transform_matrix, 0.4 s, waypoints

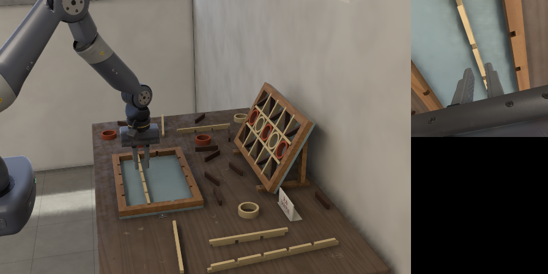R 464 233 69, -1 1 -100, -100 0 1, 20. Base. Camera 378 -1135 755, 19 90 -41, 98 -21 -2
matrix: -0.002 -1.000 -0.009 0.464 -1.000 0.002 0.010 0.233 -0.010 0.009 -1.000 0.069; gripper: 0.020
base: 0.000 0.000 0.000

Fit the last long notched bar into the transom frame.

matrix: -0.002 -1.000 -0.007 0.464 -1.000 0.002 0.011 0.233 -0.011 0.007 -1.000 0.069
base: 0.055 0.033 0.003
